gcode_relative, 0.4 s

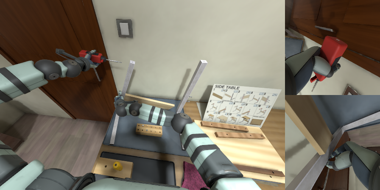R 569 213 211, 95 28 14, 3 36 -93, 4, tips 13 24 105, 14 44 106, 5 37 62, -9 34 55. L 645 324 457, 90 -27 33, -39 -23 89, 9, tips 18 -27 100, 18 -51 104, 3 -45 100, -10 -53 101. Base. Head 6 48. Camera 134 11 700, 67 6 -74, 10 -100 0

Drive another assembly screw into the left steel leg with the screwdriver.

T1 G91 G1 X0.0 Y0.3 Z-0.1 A0.0 B0.0 C0.0 S0.0
T1 M100 (thumb) 0.7 8.3 -1.5
T1 M100 (index) 1.0 -5.8 -2.1
T1 M100 (middle) 0.0 0.1 -4.2
T1 M100 (ring) 0.0 0.0 -2.7
T2 G91 G1 X-0.1 Y0.4 Z-0.1 A0.0 B0.0 C0.0 S0.0
